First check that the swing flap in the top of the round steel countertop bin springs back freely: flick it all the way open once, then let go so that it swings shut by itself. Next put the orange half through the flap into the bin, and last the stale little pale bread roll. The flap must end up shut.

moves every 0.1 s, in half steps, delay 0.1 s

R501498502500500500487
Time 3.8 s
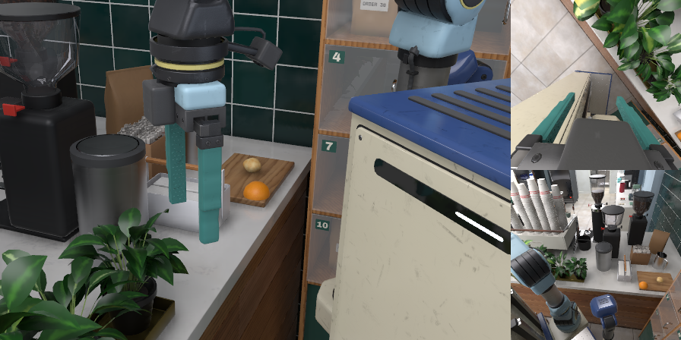C523 R486567377500600500456500590080e556510431

R498500507500502500500
R494502518500506500476
R489504536500514500500
R483504557500524500480
R477506575500530500500
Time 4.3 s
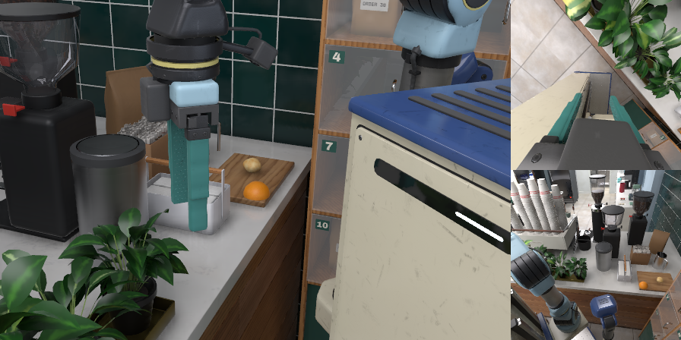C523 R484568383500600500463500593049e558510431

R473510586500534500482
R470510591500536500500
R470510591500536500482
R471510590501536502500
R471510590503536500482
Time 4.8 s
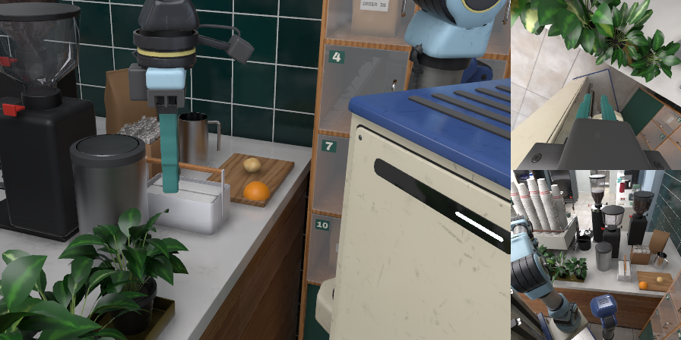C523 R476571406500600499495501600014e562510430

R470510591502536499500
R470510591500536500500
R471510590501536502500
R471510590501536502500
R471510590500536500500
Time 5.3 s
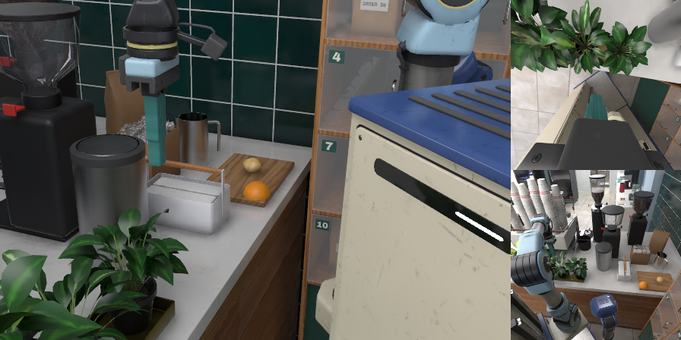C523 R468574430500600500529500596000e558510432

R471510590500536500500
R470510588503536500500
R471510590503536500500
R471510590500536500500
R471510590500536500500
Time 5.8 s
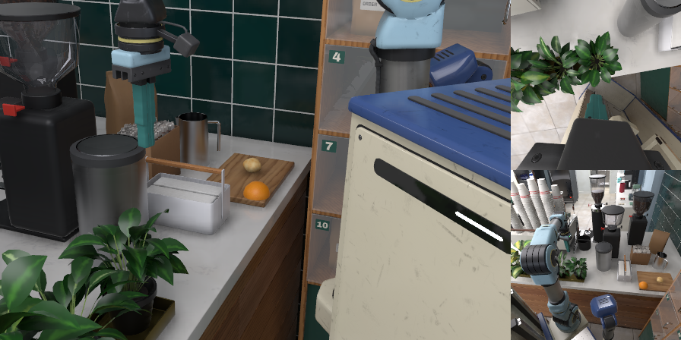C523 R460576455500600500560500580000e548510438

R471510590501536502500
R471510590501536502500
R471510590500538500500
R470512588500536500500
R471510590503536500500
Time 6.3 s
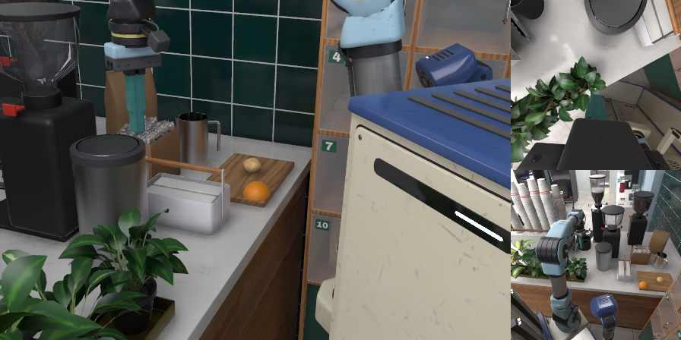C523 R452579479500600499584500555000e536511448

R470510588503536500500
R472510587500536500500e456520553
R471512590500536500500
R471518593501534502500
R470530591501530502500
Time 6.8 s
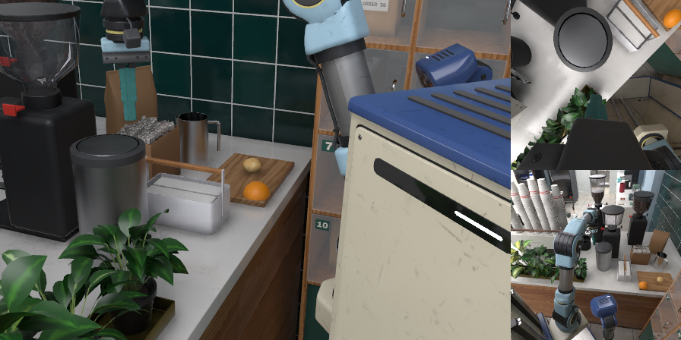C523 R443583504501600500597500524000e523517461

R473538583501522502500
R479542568500512500500
R486536549500506500500
R491526529
R496512514
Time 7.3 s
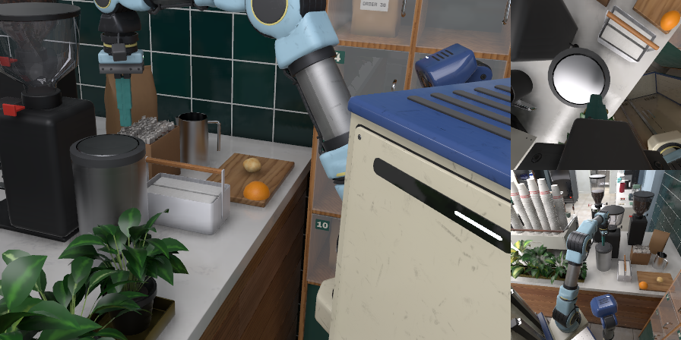C523 R437592522501600499600500509000e512525473

hold
hold
hold
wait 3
R502496499
hold
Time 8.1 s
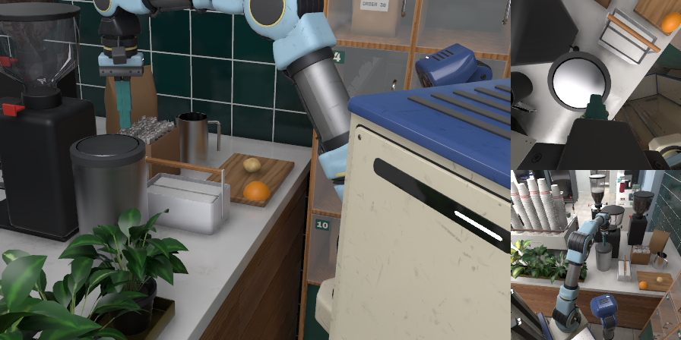C523 R437593523500600500600500509000e511526475

R502498499
hold
R502502499
R499510496
R495524494
R491544489
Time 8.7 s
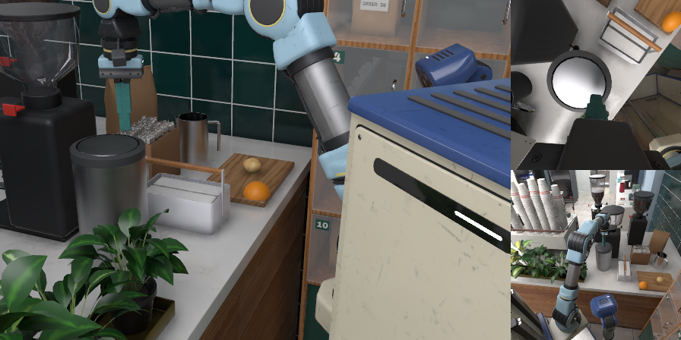C523 R436595522500600500600500509000e511525474

R488562486
R484568490
R482564497
R484546503
R490528506
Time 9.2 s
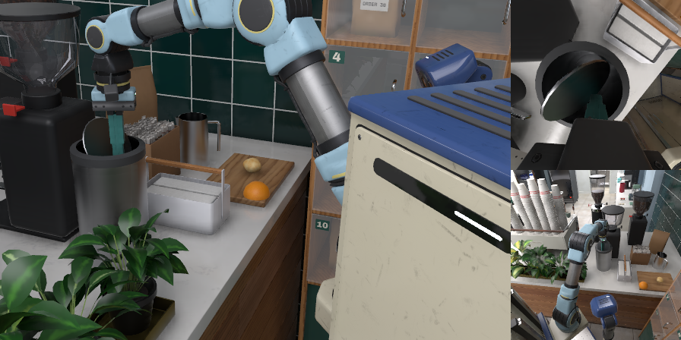C523 R432611521500600499600500509000e507528476

hold
R500502500
hold
hold
R515406493
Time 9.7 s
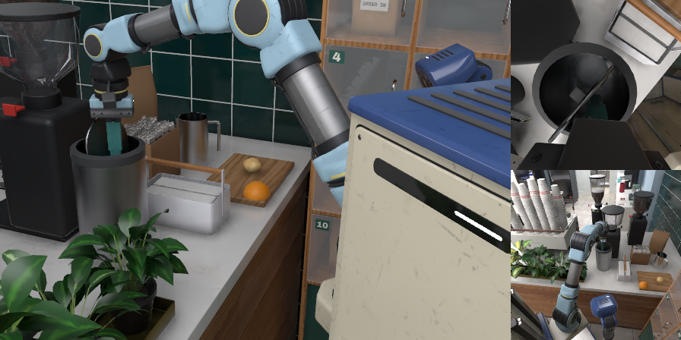C523 R431614521500600500600500509000e505530477

R532326491500500500510e546464474
R551352514501502502500e548470486
R564436548500504500520
R568492565501506502500
R568518568503510503515
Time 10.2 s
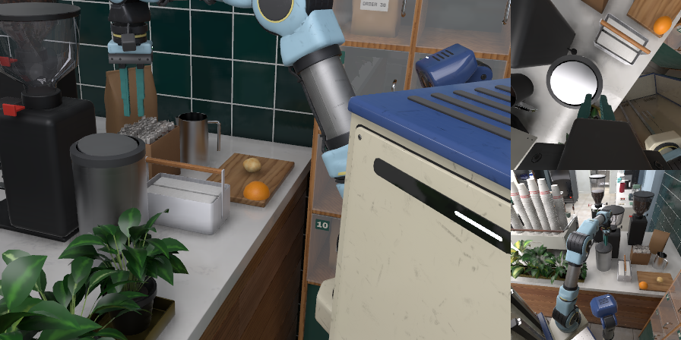C523 R443587527499600500600501507019e515524474

R567534567503514503500
R565540568503514503513
R565542568504514505500
R565540568504516505513
R565540568504516505500
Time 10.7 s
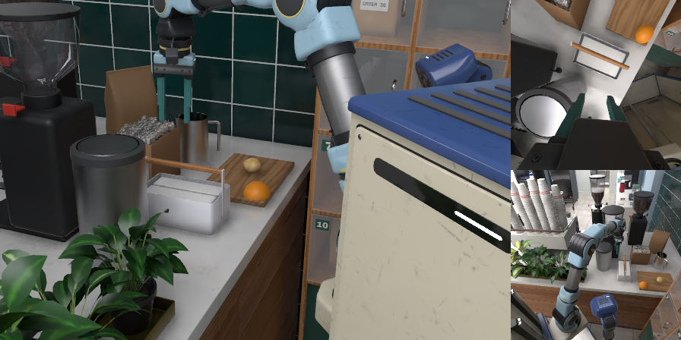C523 R460598545496600503600504495046e522522477

R564542566505514503512
R564544566505514503500
R563546565504514505510
R561550563504514505500
R562554560503512503505e518516537
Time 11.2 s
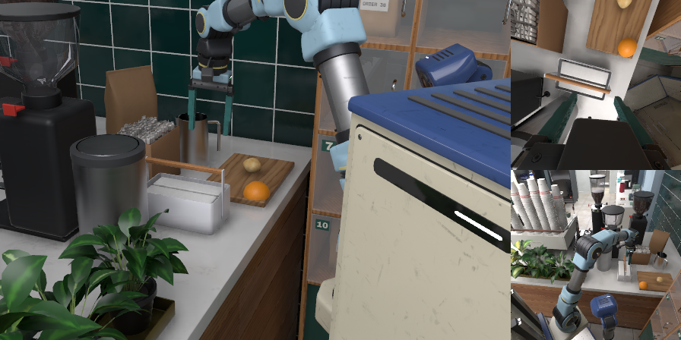C523 R478610564492599508598509481071e526524484

R558558556503510503500
R557562554503510503503
R553568550504510502500
R551572548504508502500
R549576545503506503500
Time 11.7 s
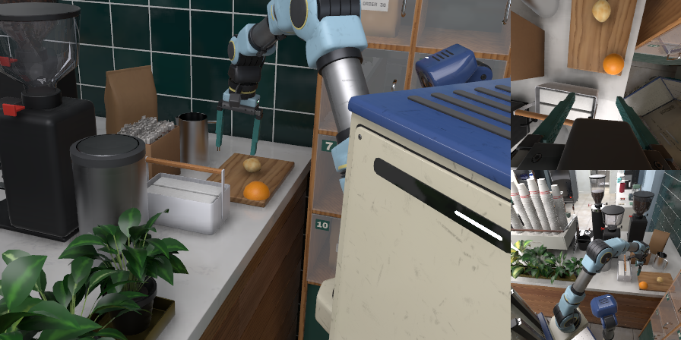C523 R493628579491599511595512472078e530530495

R545576541503506503500
R538568533
R532558528501504502500
R522540520
R513522510
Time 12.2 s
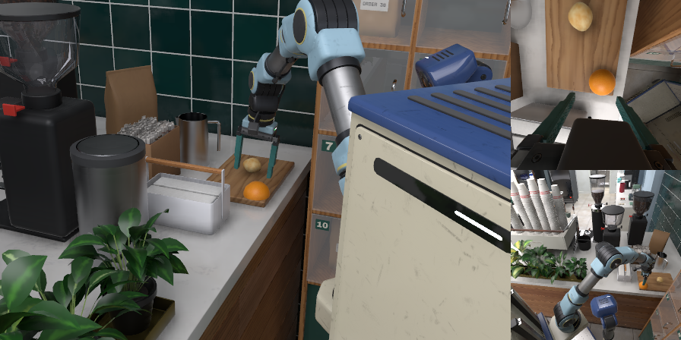C523 R503646589490599512594514468078e532538506

R505508503
R503502500
hold
hold
R501508502
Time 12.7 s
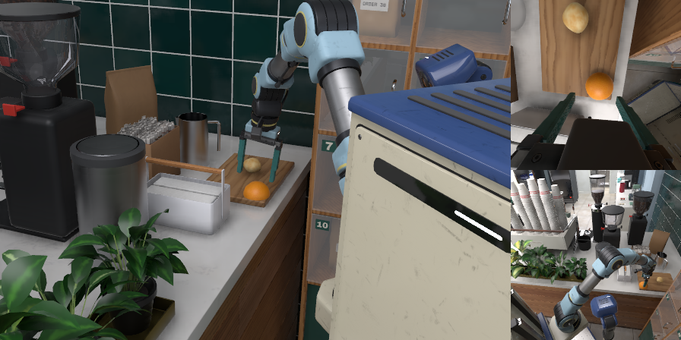C523 R504648590490599512594514468078e533540508

R504520505
R506540508
R512554508503502503496
R519550504504502515500
R527536498508500525497
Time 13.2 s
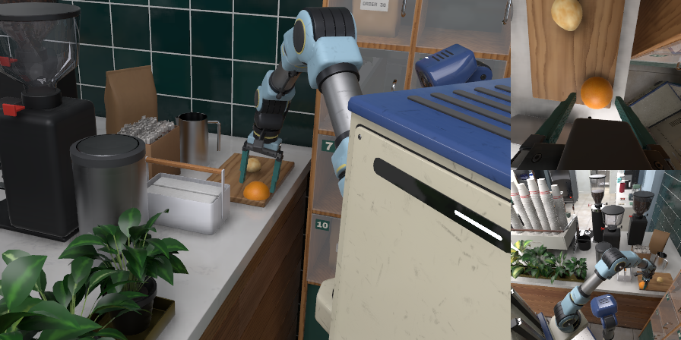C523 R506658591487598513593516467074e533544512

R526518494509500526500
R519508492508500522500
R510502497
R504500499
hold
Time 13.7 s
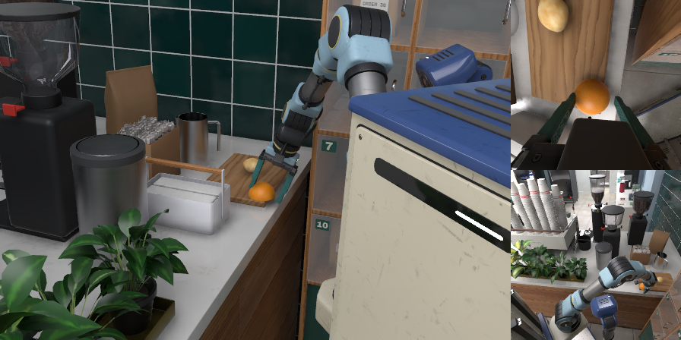C523 R511662591471594519589534469071e549543514

R502498499500500500480
hold
hold
hold
R502498499
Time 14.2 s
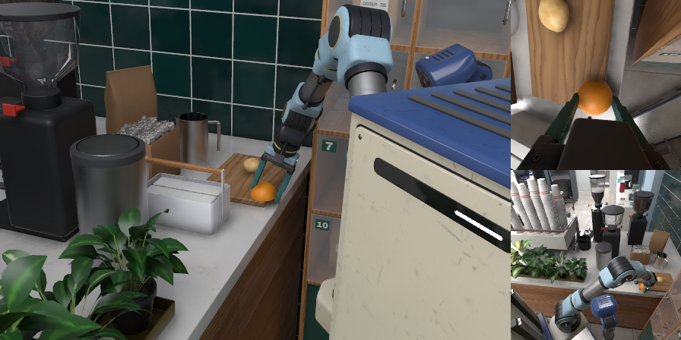C523 R511662591471594519589534469059e549543514

R502480499
R500462500500500500492
R500452500
R500454500
R500470500
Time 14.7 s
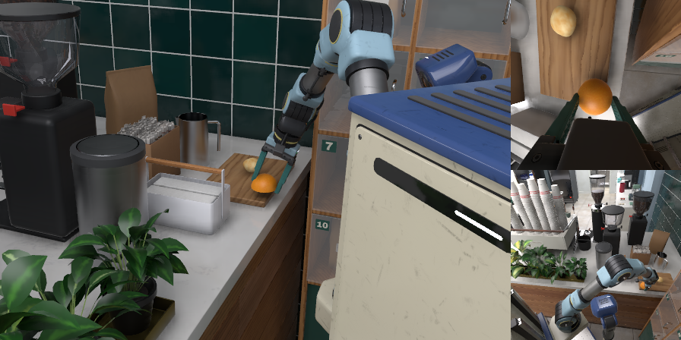C523 R511654591471594519589534469058e549540511

hold
hold
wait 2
R497486497503498500500
R495472494504494499500
R488448489507486499500
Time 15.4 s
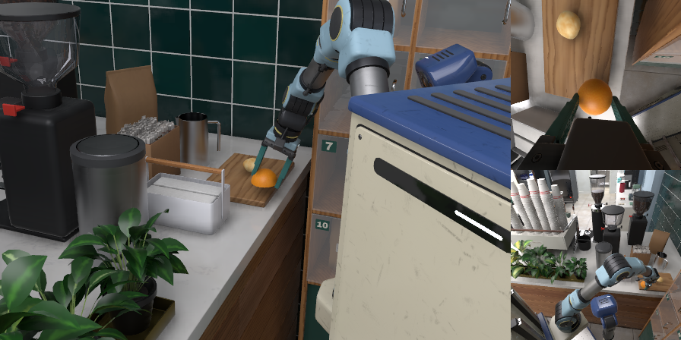C523 R510651591471594520589534470058e549538509

R481428484512480498500e489462457
R476410478514474498500e486454444
R467402473516470497500e495454439
R462402467517470496500e502456438
R454408461516468497500e501460436
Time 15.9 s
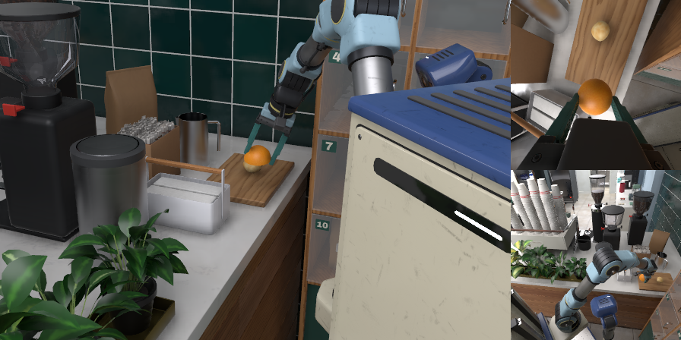C523 R505632586468592524593535492058e547528497

R447416453517468499500e499464438
R440424448519468497500
R434434443519466497500
R430442439517466499500
R426450434516468497500
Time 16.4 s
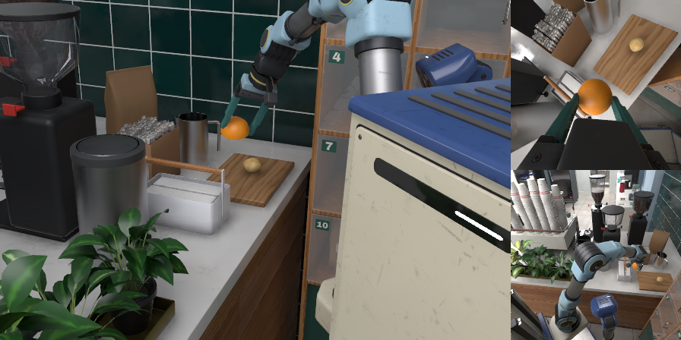C523 R490610573463588529592530526058e547518480

R423458431517470496500
R422464430517470499500
R421462431517468499500
R422464430516468497500
R421464428516470497500
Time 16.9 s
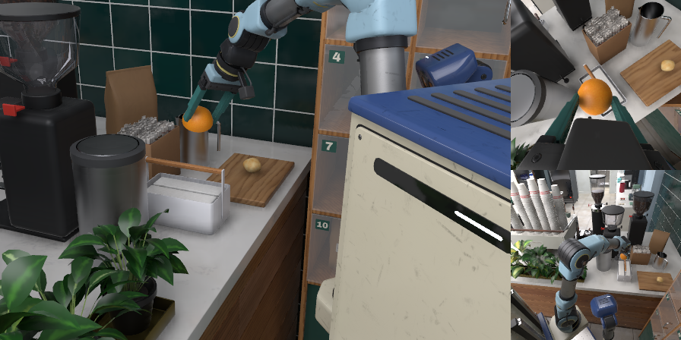C523 R469599554456584531580521556058e544514466

R419462429517470499500
R421464431517470499500
R422468430517470499500
R423472431514470498500
R430494436513474500500
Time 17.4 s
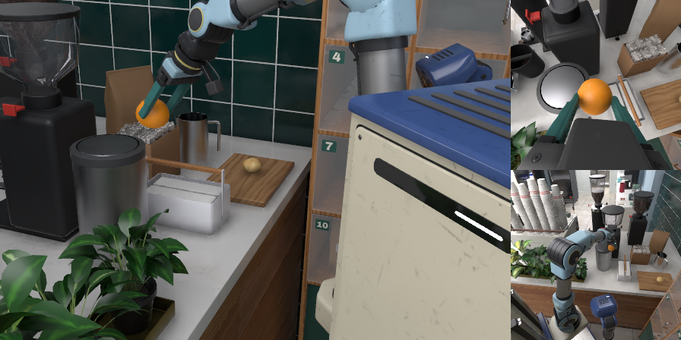C523 R447590535450581531561508579058e542512458

R442522447510482499500
R459544461507490499500
R474554475503494500500
R486544486
R494530492e493506516
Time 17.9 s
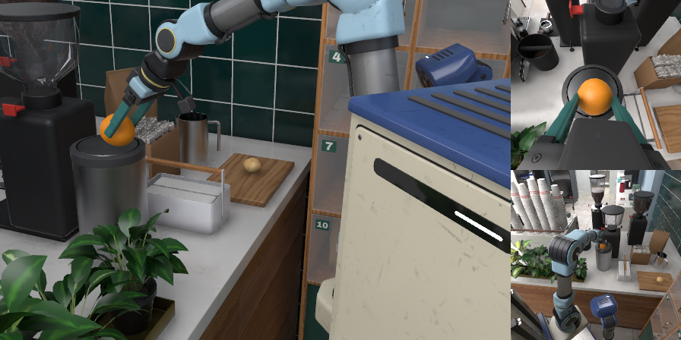C523 R433597522446579530548500588058e537513459

R499514496
hold
hold
hold
hold
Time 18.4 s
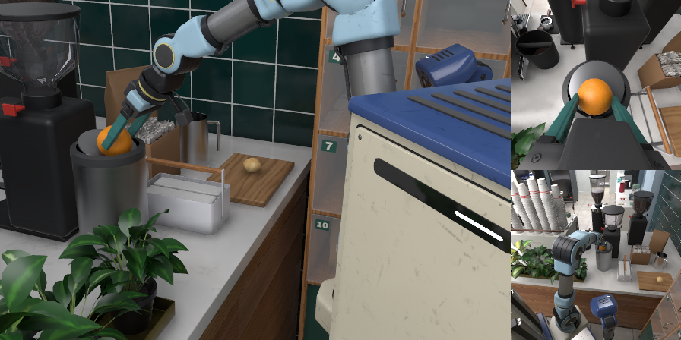C523 R432601521446579529548501588058e536514461

R500498500
R500498503
hold
hold
hold
R502498499502500499514
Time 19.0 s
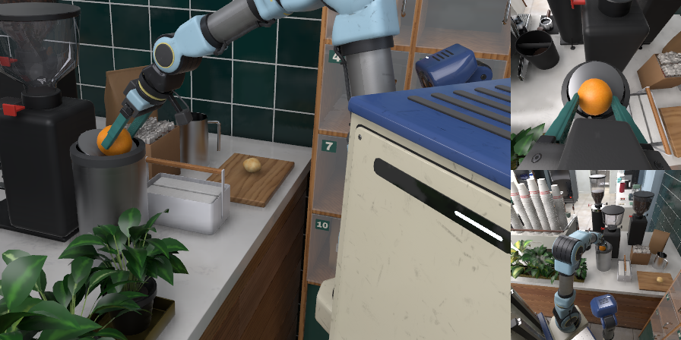C523 R432601522446579529548501588058e536514462

hold
hold
hold
R504494502
R507486502
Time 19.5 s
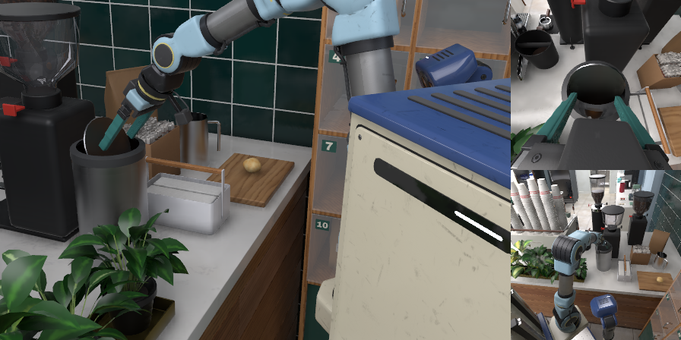C523 R432601522446579530548500588072e536514461

R518468506
R532448513
R544448531496506498500
R555466558495512497500
R559490579493516495500
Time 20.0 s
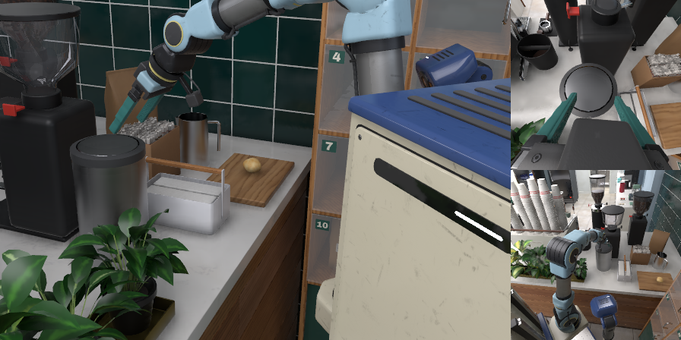C523 R438592525447579530550500587072e541512457

R559510589492520494500
R556522591492522494500
R556526591492520494500
R556526591492520494500
R556526591491522492500
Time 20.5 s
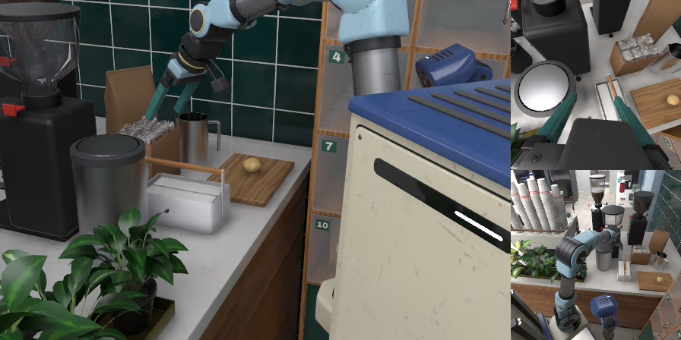C523 R454594548457584532564503577072e540514466

R555526590494522492500e496522561
R555524590494520492500e496524561
R556524591492520494500
R555526590492520494500
R557526588494522492500
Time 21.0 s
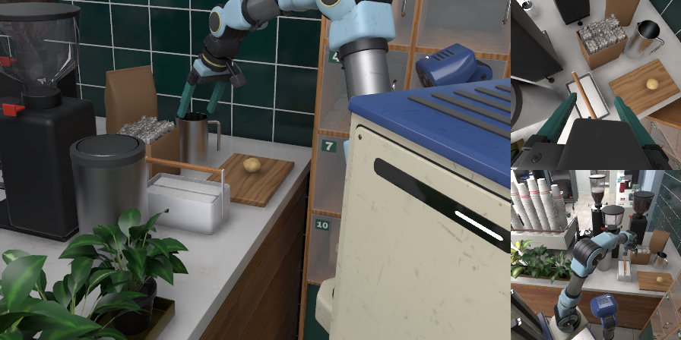C523 R469601573469589532578505562072e539521483

R555526587494522492500
R552530587492520494500
R554536585492518494500
R553542584495518494500
R552550579495518494500
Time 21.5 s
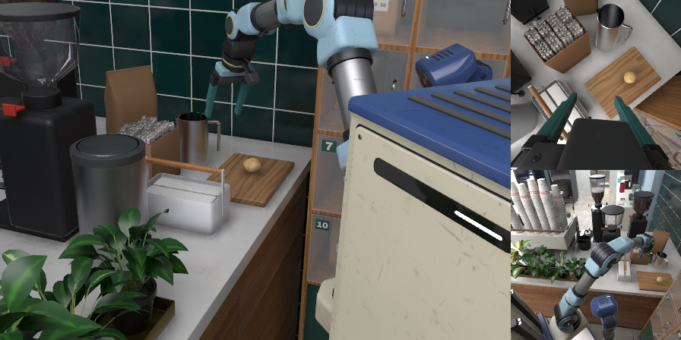C523 R484610598481593530589504546072e536532501

R549560574493516495500
R545566569496516495500
R543572563496514495500
R538578557496512495500
R535576551497510497500
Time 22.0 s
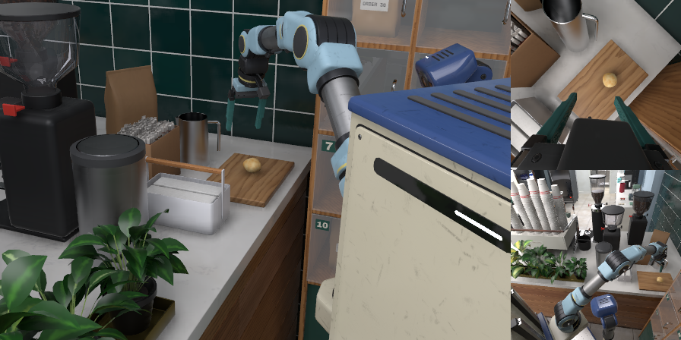C523 R496627618489596527595502532072e533550518

R529570541499508498500
R523554530499506498500
R514536520
R509518511502502499500
hold
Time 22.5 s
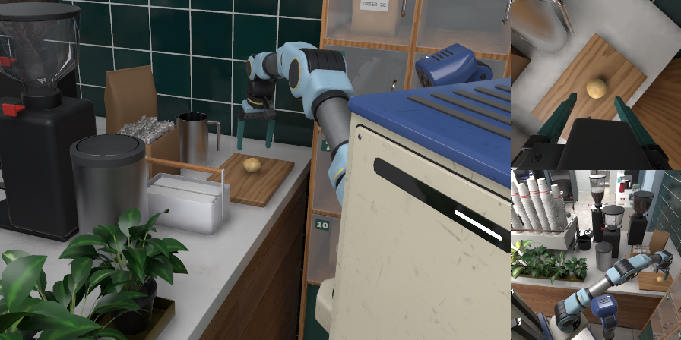C523 R503643628493597525597500526072e533566528

hold
hold
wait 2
R500498497
hold
hold
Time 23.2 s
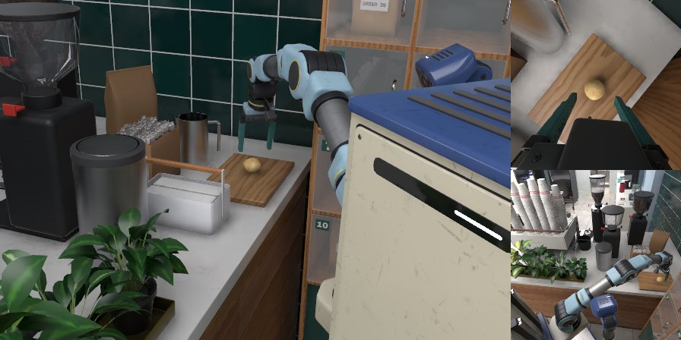C523 R504644629494597525597500525072e533567528

hold
R500506500
R498518501
R495536504
R495548507500500500496
R496556511
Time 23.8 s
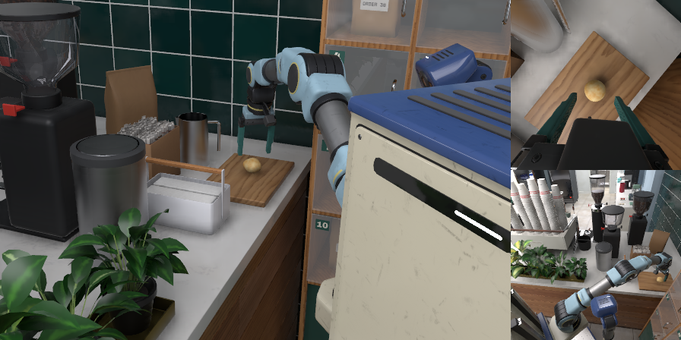C523 R503649629494597525597500525072e532569529

R496554511500500500495
R496540508
R500524506
R501508502
hold
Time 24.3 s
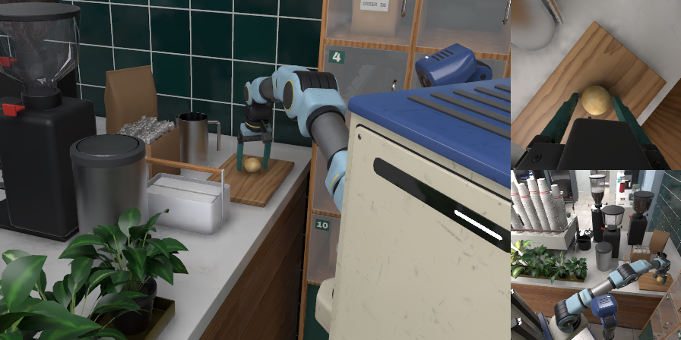C523 R502661632494597525597500525066e531578533

hold
R500498500500500500465
hold
hold
hold
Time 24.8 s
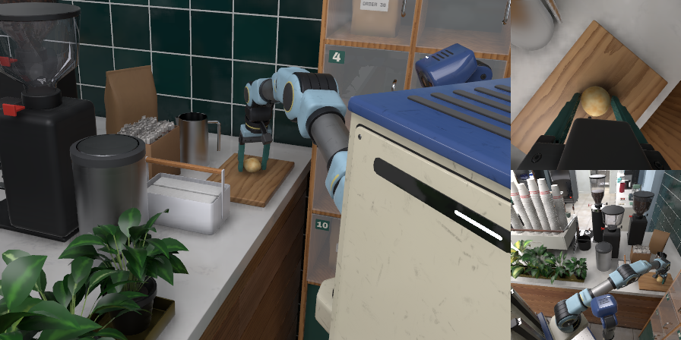C523 R502662632494597525597500525054e531579533

hold
hold
hold
hold
R500494497
R500478497
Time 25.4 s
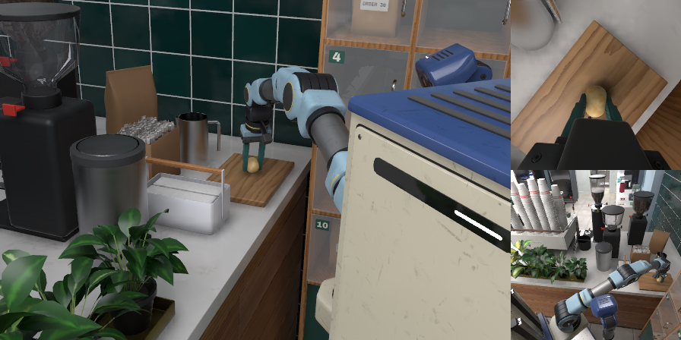C523 R502661632494597525597500525031e531579533

R500462500
R500452500e510486497
R502454499e510484497
R504470499e503490497
hold
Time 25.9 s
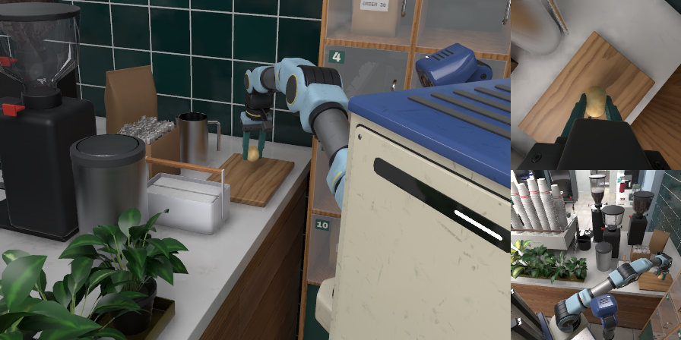C523 R502652632494597525597500525031e532575532

hold
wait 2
R499488496500498500500
R495474491500496500500
R493450485499492498500
R488430479496488498500
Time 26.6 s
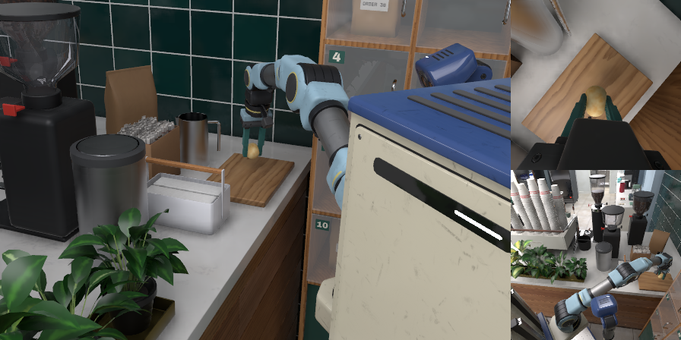C523 R502649631494597525596500527031e532573531

R483414470496484498500
R478408461497482497500
R471406451497480497500
R465412443495480497500
R461422436495480497500
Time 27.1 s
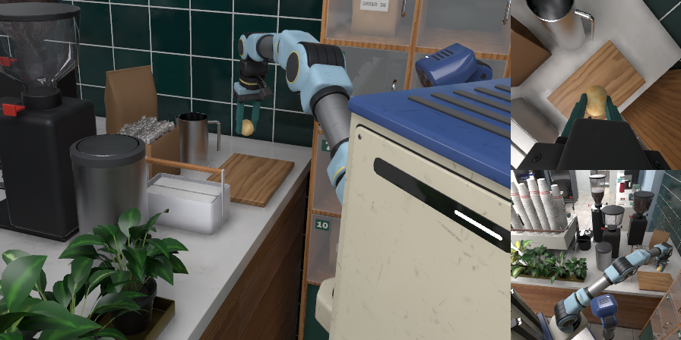C523 R496627622492597521591498541031e531561525

R459432430495480497500
R454440421495482497500
R450450416495482497500
R448460413496484498500
R446468412496484498500
